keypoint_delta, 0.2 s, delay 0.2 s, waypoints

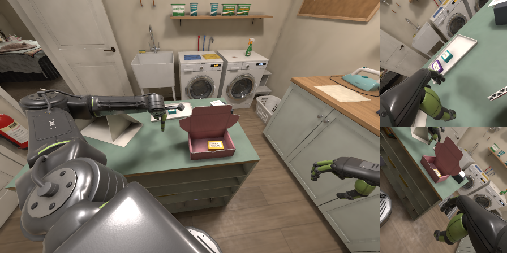R 425 400 153, 1 100 -1, -51 2 86, 49, tips 15 15 125, 24 79 125, 6 79 125, -10 40 66, -22 39 59. L -149 473 514, -10 100 -1, 12 0 -99, 77, tips 15 0 125, 24 -92 125, 6 -92 125, -10 -40 66, -21 -39 60. Base. Head 37 44. Camera 1418, 0 70 72, 100 0 0

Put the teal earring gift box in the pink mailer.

R500500500502500496499500505t500501500i500499500m500500500r500500500l500500500 L506496597497499501499499501t500500500i500499500m500500500r501501499l500500500 B500501500
